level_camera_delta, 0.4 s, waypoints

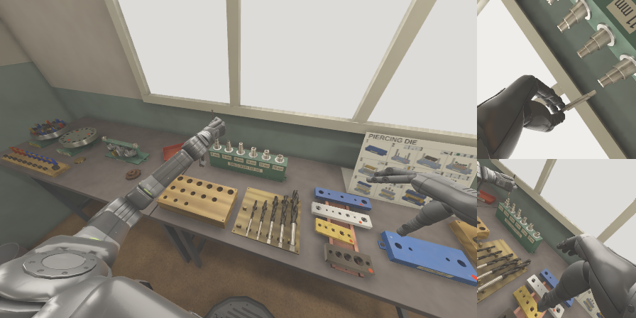R 337 312 206, -18 93 33, -13 -36 92, 96, tips 15 -12 123, 21 106 124, 4 106 125, -13 107 122, -28 104 102. L -117 366 676, -29 1 96, -96 -1 -29, 2, tips 15 -37 124, 24 -54 126, 6 -55 125, -10 -43 56, -22 -42 51. Base. Head 21 41. Camera 626, 0 66 76, 100 0 0

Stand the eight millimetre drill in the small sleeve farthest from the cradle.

R500500499500500500500 L504507510501500500498t502485495i498510496m500505498r500500500l501502501 B500500500 E500500
